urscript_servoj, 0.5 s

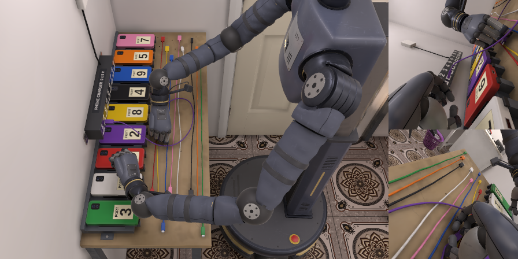R joints 33 8 -46 70 60 -67 -73, 504 34 -2, 15 3 -99, -20 98 0, 1, tips 18 35 106, 19 59 107, 7 43 74, -10 40 66, -22 39 60. L joints 31 35 -39 61 136 -48 -135, 631 196 80, 64 -42 -64, 2 85 -53, 1, tips 17 -35 106, 18 -58 108, 6 -43 74, -10 -40 66, -21 -39 59. Torso joints 821. Base. Camera 368 805 1144, 2 -58 -82, -100 -3 0
servoj([0.5785, 0.1382, -0.8029, 1.2173, 1.0411, -1.1735, -1.2736]) # right
rq_move(251) # right
set_thumb([0.018, 0.035, 0.106]) # right
set_index([0.019, 0.059, 0.107]) # right
set_middle([0.007, 0.043, 0.074]) # right
set_ring([-0.010, 0.040, 0.066]) # right
set_little([-0.022, 0.039, 0.060]) # right
servoj([0.5410, 0.6168, -0.6750, 1.0615, 2.3698, -0.8436, -2.3519]) # left
rq_move(254) # left
set_thumb([0.017, -0.035, 0.106]) # left
set_index([0.018, -0.058, 0.108]) # left
set_middle([0.006, -0.043, 0.074]) # left
set_ring([-0.010, -0.040, 0.066]) # left
set_little([-0.021, -0.039, 0.059]) # left
set_torso([0.821])
set_base([0.000, 0.000, 0.0000])

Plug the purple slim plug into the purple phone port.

servoj([0.6382, 0.1286, -0.8098, 1.1883, 1.1074, -1.2696, -1.3479]) # right
rq_move(250) # right
set_thumb([0.018, 0.034, 0.107]) # right
set_index([0.019, 0.059, 0.108]) # right
set_little([-0.021, 0.039, 0.060]) # right
servoj([0.5415, 0.6163, -0.6748, 1.0597, 2.3701, -0.8447, -2.3525]) # left
set_middle([0.006, -0.044, 0.074]) # left
set_base([0.000, 0.000, -0.0003])
